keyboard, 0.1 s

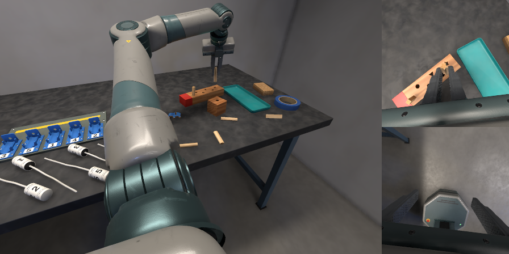R 417 286 127, 0 100 0, 31 0 -95, 128. L 120 290 837, 5 91 41, 100 -7 2, 16. Camera 1273, 0 60 80, 100 0 0

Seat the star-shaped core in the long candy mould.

L> f8 w3 i2 e1 j1 x16
